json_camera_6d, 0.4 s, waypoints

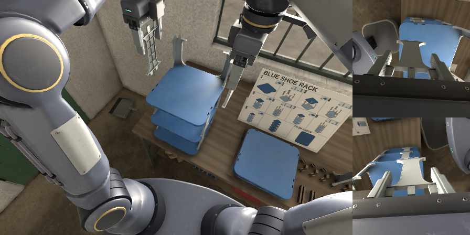R 152 -107 418, 0 55 84, -50 72 -47, 74. L -76 -217 487, 0 54 84, 50 -73 47, 74. Base. Camera 835, 0 -54 -84
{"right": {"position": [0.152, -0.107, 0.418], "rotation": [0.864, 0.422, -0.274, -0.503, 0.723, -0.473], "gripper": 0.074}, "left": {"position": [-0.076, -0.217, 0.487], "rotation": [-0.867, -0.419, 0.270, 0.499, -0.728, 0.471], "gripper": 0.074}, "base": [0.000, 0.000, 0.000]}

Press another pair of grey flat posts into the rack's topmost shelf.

{"right": {"position": [0.139, -0.104, 0.514], "rotation": [0.868, 0.416, -0.270, -0.496, 0.726, -0.476], "gripper": 0.064}, "left": {"position": [-0.091, -0.212, 0.581], "rotation": [-0.871, -0.413, 0.266, 0.491, -0.731, 0.474], "gripper": 0.065}, "base": [0.000, 0.000, 0.000]}
